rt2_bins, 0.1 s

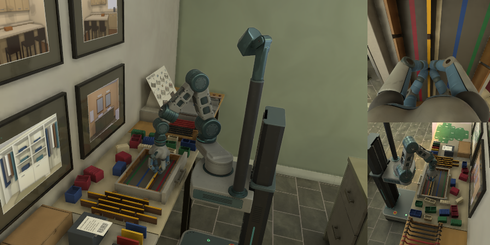R 371 27 831, 0 1 -100, 72 -70 -1, 7, tips 0 -13 156, 13 0 156, 0 13 156, -12 0 156. Base. Camera -83 1344 1749, 22 -88 -41, -96 -28 7

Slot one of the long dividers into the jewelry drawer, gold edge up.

0 128 128 128 128 128 128 255 128 124 131 134 128 134 128 134 134 122 128 134 128 128 128
